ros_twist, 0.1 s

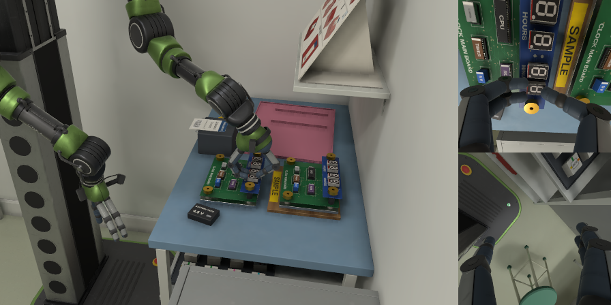R 145 -205 722, 26 -13 -96, 70 -65 28, 126, tips 0 -75 146, 12 74 147, -12 74 147. L 523 -109 861, 1 -1 -100, 100 -2 1, 18, tips 0 18 127, 12 -17 130, -12 -17 129. Base. Camera 600 -1062 1503, -13 85 -51, 99 15 2

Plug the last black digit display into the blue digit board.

right_twist: {linear: {x: 0.000, y: 0.000, z: 0.000}, angular: {x: 0.00, y: 0.00, z: 0.00}}
right_gripper: {position: 0.126}
right_thumb: {thumb_x: 0.000, thumb_y: 0.000, thumb_z: 0.000}
right_index: {index_x: 0.000, index_y: 0.000, index_z: 0.000}
right_middle: {middle_x: 0.000, middle_y: 0.000, middle_z: 0.000}
left_twist: {linear: {x: 0.003, y: -0.001, z: 0.048}, angular: {x: 0.00, y: 0.00, z: 0.00}}
left_gripper: {position: 0.014}
left_thumb: {thumb_x: 0.000, thumb_y: 0.040, thumb_z: 0.020}
left_index: {index_x: 0.000, index_y: -0.030, index_z: 0.010}
left_middle: {middle_x: 0.000, middle_y: -0.030, middle_z: 0.010}
cmd_vel: {linear: {x: 0.000, y: 0.000}, angular: {z: 0.00}}
